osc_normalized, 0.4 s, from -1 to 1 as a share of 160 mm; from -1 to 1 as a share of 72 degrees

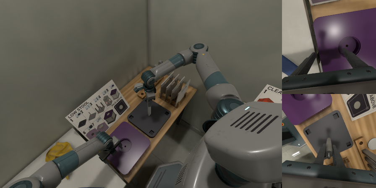R 491 -299 203, -1 0 -100, 76 -65 -1, 24. L 501 100 94, 0 0 -100, -8 -100 0, 109. Base. Camera 186 161 1018, 39 -48 -79, -81 -58 -5

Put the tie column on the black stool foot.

[0.008, 0.009, -0.080, 0.000, 0.000, 0.000, 1.00, 0.000, 0.000, 0.000, 0.000, 0.000, 0.000, -0.70, 0.000, 0.000, 0.000]
